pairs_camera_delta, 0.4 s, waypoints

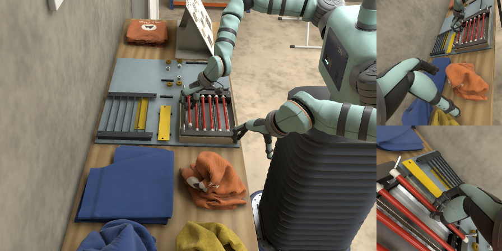R 4 -70 1396, -5 75 66, -100 -4 -4, 5, tips 13 31 104, 20 49 105, 6 49 105. L 170 56 964, -5 75 65, 77 44 -46, 81, tips 13 10 103, 18 -89 104, 3 -90 105. Base. Camera 927, 5 -75 -66

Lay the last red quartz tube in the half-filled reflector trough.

R: position x=+0 y=+15 z=+13 rotation rx=+0.6 ry=+0.6 rz=+0.4 grip=-5 thumb thumb_x=+1 thumb_y=+11 thumb_z=-4 index index_x=-2 index_y=-6 index_z=-2 middle middle_x=-1 middle_y=-5 middle_z=-2 | L: position x=+0 y=+0 z=+0 rotation rx=+0.0 ry=+0.0 rz=-0.1 | base forward=+0 left=+0 turn_left=+0.0
